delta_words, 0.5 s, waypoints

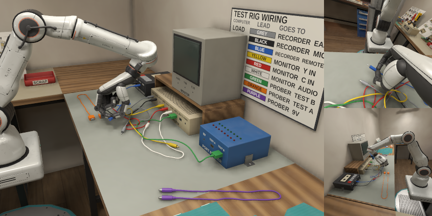R -200 481 985, -1 95 -31, -100 1 6, 0, tips 24 55 155, 27 75 156, 10 64 89, -15 61 79, -31 59 72. Base. Camera 519, 0 40 92, 100 0 0

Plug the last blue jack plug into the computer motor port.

R right 22 up 19 away 27 tipaway 2 ccw 19 tipleft 3t501507497i501494497m500499500r500500500l501499500
